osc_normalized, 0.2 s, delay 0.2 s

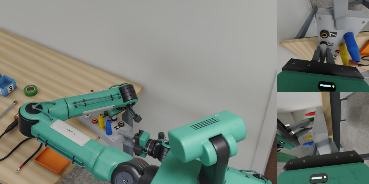R 417 473 22, 1 100 -1, 0 -1 -100, 40. L 476 539 73, 23 44 -87, -89 46 0, 21. Camera -701 -143 1438, 66 32 -68, 43 -90 0

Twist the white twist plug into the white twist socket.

[0.001, 0.000, 0.000, 0.000, 0.000, 0.000, 0.46, 0.001, 0.001, 0.002, 0.004, -0.013, 0.255, 1.00]
